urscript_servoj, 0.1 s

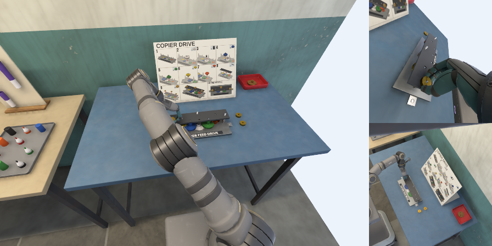R joints -43 50 -37 54 -4 102 118, 516 120 74, 0 1 -100, -28 -96 -1, 19, tips 12 23 105, 21 56 105, 5 54 104. Torso joints 440. Base. Head -9 47. Camera 19 147 573, 68 -11 -73, -16 -99 0
servoj([-0.7533, 0.8792, -0.6541, 0.9353, -0.0648, 1.7746, 2.0666])
rq_move(196)
set_thumb([0.012, 0.023, 0.105])
set_index([0.021, 0.056, 0.105])
set_middle([0.005, 0.054, 0.104])
set_torso([0.440])
set_base([0.000, 0.000, 0.0000])
set_head([-0.1609, 0.8140])

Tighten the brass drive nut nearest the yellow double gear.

servoj([-0.7704, 0.8648, -0.6556, 0.9634, -0.0901, 1.7448, 2.0340])
rq_move(242)
set_thumb([0.014, 0.029, 0.103])
set_index([0.020, 0.052, 0.104])
set_middle([0.005, 0.052, 0.104])
set_base([0.000, 0.000, -0.0001])
